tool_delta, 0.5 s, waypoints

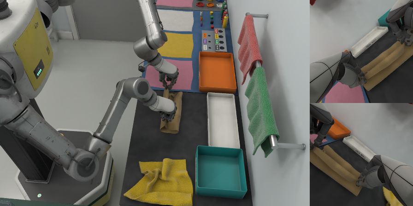R 43 975 730, 1 100 -1, 100 -2 -4, 0, tips 17 44 136, 17 58 136, 7 48 68, -11 47 60. L 59 974 913, 2 100 0, -98 2 19, 0, tips 17 -43 135, 18 -57 136, 7 -49 67, -11 -46 60. Base. Camera 1036, 0 77 64, 100 0 0

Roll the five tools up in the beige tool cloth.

R499534504500500500501t503522492i504479491m500500500r500500500 L497466504500500500500t502479492i503521491m500500500r500500500 B500500500
